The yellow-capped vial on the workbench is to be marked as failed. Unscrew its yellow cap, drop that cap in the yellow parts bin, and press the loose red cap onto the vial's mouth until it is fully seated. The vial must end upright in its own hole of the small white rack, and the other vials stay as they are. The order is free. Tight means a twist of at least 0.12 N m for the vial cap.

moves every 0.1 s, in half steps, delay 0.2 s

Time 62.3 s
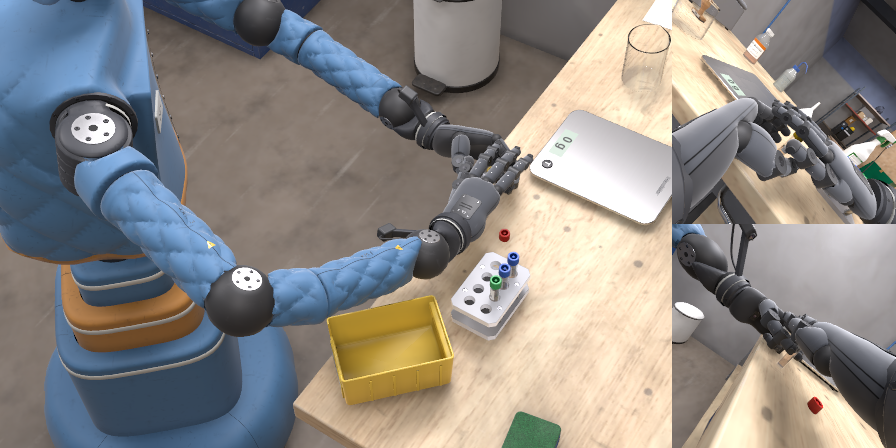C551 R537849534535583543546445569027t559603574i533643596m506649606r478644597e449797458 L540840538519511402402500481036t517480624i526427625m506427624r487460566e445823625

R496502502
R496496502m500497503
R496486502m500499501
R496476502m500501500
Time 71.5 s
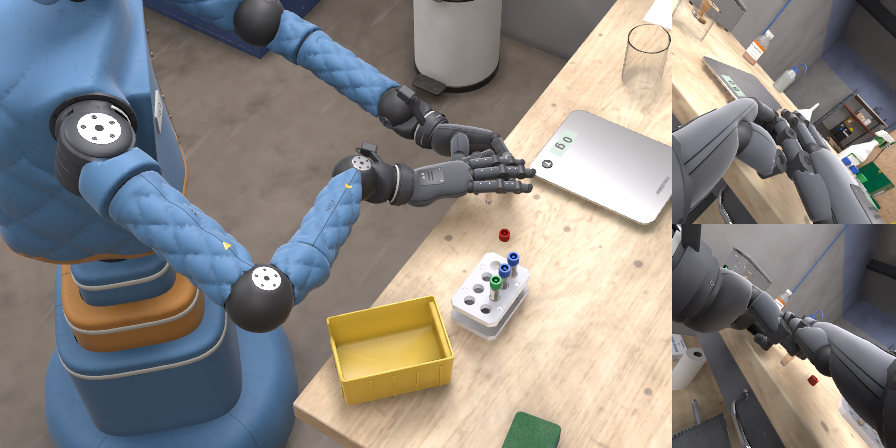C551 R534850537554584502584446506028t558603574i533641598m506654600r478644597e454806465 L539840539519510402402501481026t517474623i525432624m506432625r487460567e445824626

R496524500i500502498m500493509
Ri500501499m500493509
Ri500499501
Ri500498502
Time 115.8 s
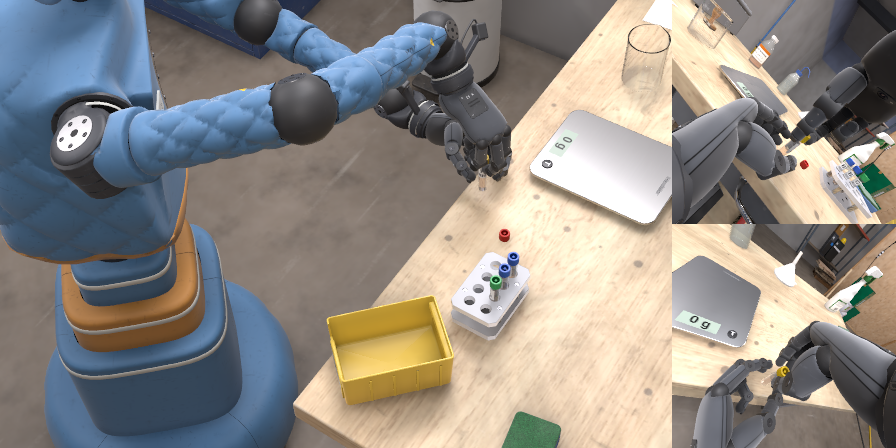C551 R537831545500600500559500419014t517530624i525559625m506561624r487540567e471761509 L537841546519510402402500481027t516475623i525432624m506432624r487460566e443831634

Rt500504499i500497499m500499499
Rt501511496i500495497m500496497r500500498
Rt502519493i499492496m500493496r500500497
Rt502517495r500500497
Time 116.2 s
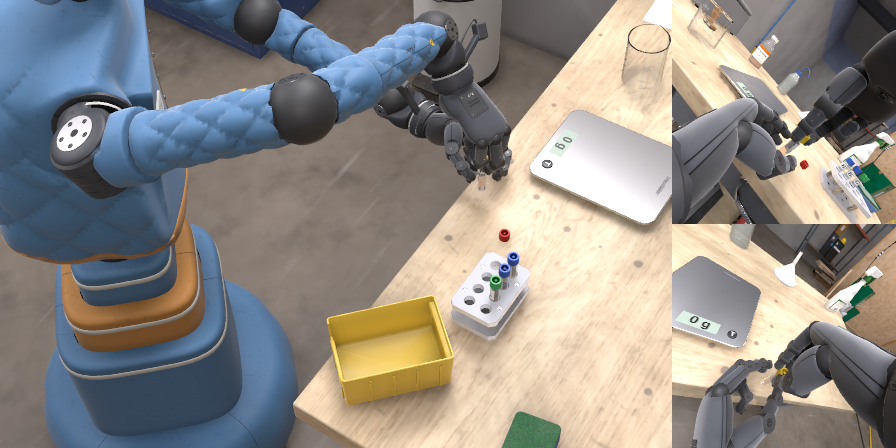C551 R537831545500600500559500419010t517531624i524556625m506559625r487540567e471761509 L537841546519510402402500481027t516475623i525432624m506432624r487460566e443831634

Rt501515495r500500497
Rr500500497
Rr500500497
Rr500500497
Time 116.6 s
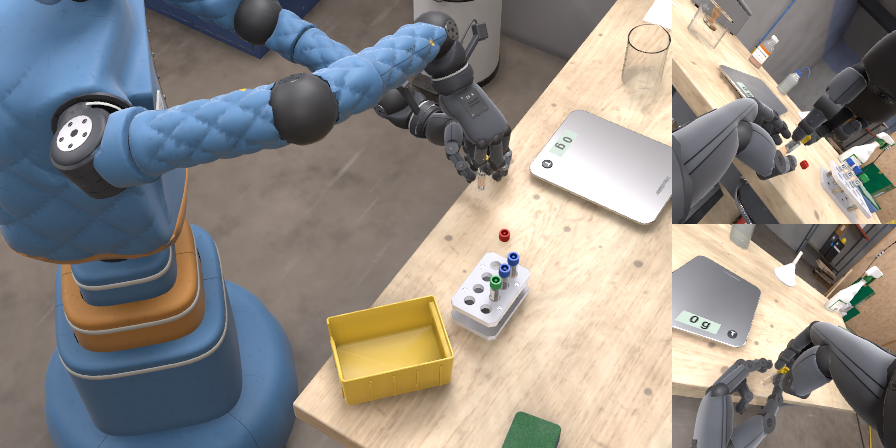C551 R537831545500600500559500419007t517533623i524555624m506559624r487540563e471761509 L537841546519510402402500481027t516475623i525432624m506432624r487460566e443831634

hold
R497494499r500501498 L496494500
R497490499 L495492498
R499488494 L496492493
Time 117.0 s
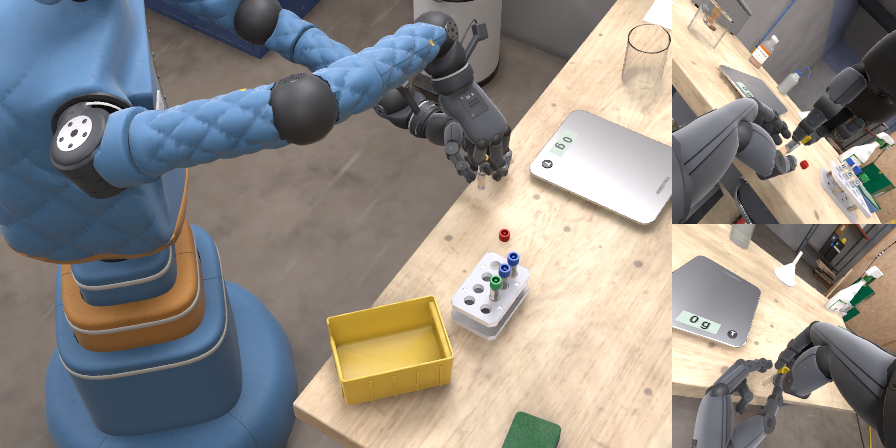C551 R537831545500600500559500419007t517534623i524555624m506559624r487540559e471761509 L537841546519510402402500481027t516475623i525432624m506432624r487460566e443831634

R500490487t502515495m500491496r500501498 L498494488
R503494480 L499494482
R505498479t502516495r500501499 L498494480
R504500482i499492497 L499494482
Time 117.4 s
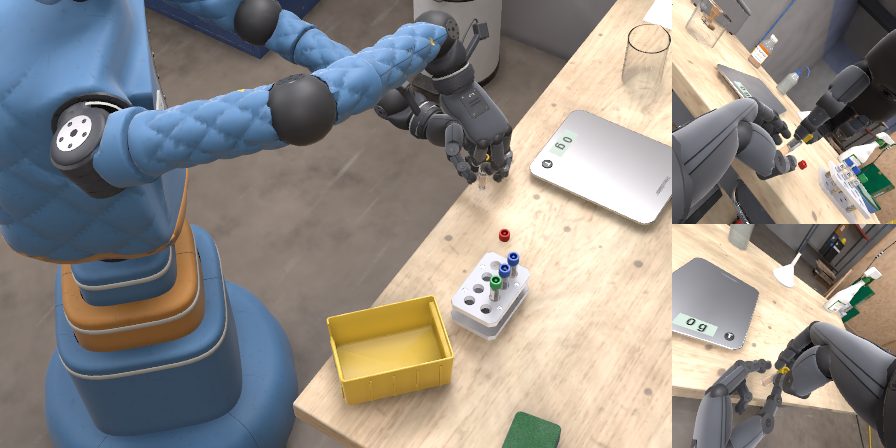C551 R538830544500600500559500419007t517534623i524555624m506559624r487541558e471761507 L537840545519510402402500481027t516475623i525432624m506432624r487460566e443830633

R501500486r500501500 L499494485
R500502491e504518491 L498498492
R498504496e506520494
R496504500
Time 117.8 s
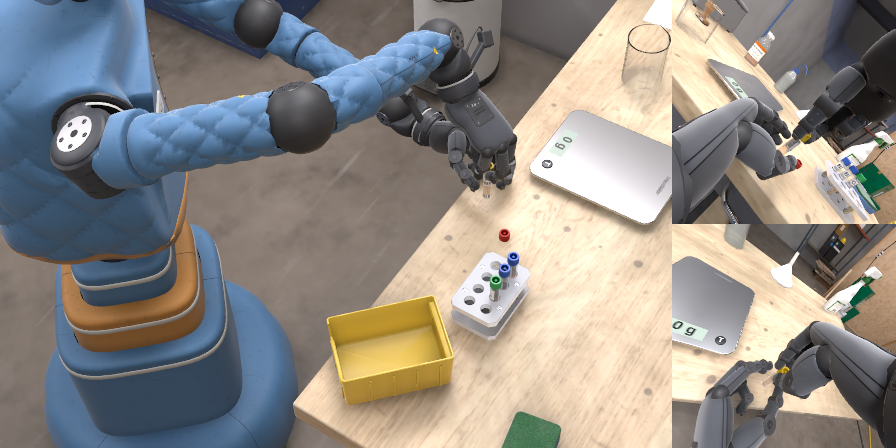C551 R539830540500600500559500419007t517534623i524555624m506559624r486542557e470761505 L538840540519509402402500481027t516475623i525432624m506432624r487460566e444827628

R496500502
L492500502
hold
hold
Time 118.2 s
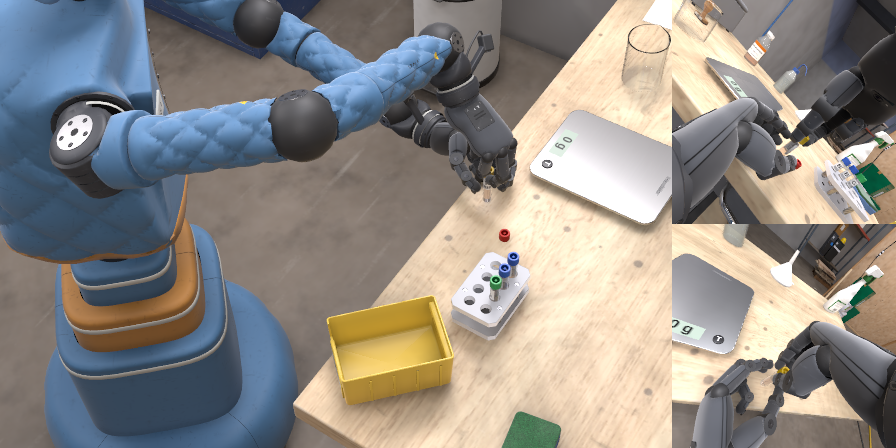C551 R539831539500600500559500419007t517534623i524555624m506559624r486543557e471764503 L538840540519509402402500481027t516475623i525432624m506432624r487460566e444826627

hold
hold
hold
L494494501
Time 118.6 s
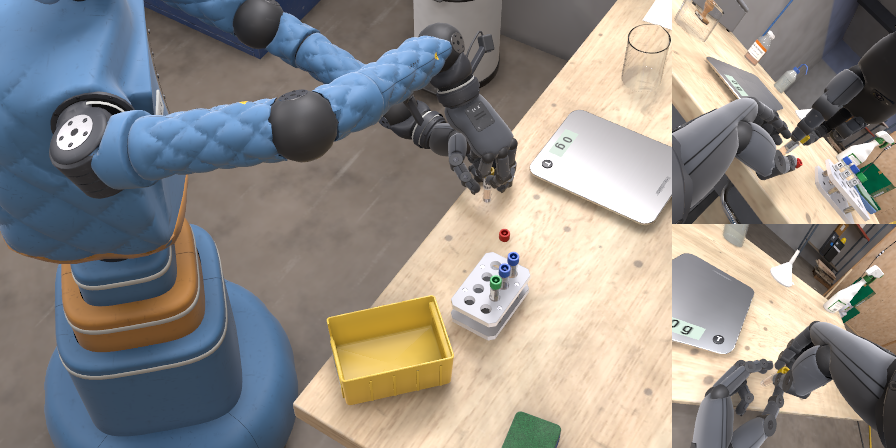C551 R539831539500600500559500419007t517534623i524555624m506559624r486543557e471764503 L538841540519510402402500481027t516475623i525432624m506432624r487460566e444827627

hold
hold
hold
R496498502t502524490i499488495m500487494 Lt501496500i500504500m500504500
R496500502t503527488i499486494m500486493 L496496505
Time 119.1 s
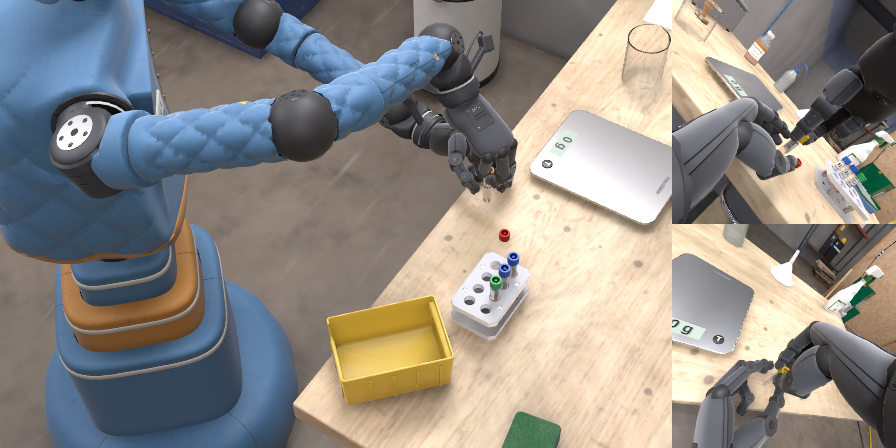C551 R539831539500600500559500419007t517534623i524555624m506559624r486543557e471764503 L538840540519510402402500481027t516475623i525432624m506432624r487460566e444827627

Rt503528488i499486494m500484492 Li500505500m500504500
Rt503528488i499486494 Lt500497500i500505500m500504500
Li500505500m500504500
Rm500483492 Lt500497500i500505500m500505500
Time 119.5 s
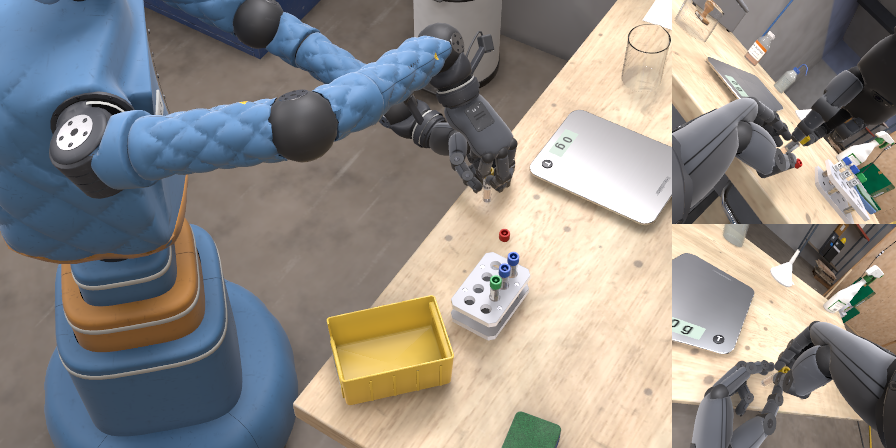C551 R539831539500600500559500419005t517535623i524553624m506559624r486543557e471764503 L538840540519509402402500481018t517471623i525437625m506436624r487460566e444827627

Li500505500m500505500
Lt500502500i500505500m500505500
Lt500496499i500503499m500502499
Lt502483495i499508497m500506496r500500498
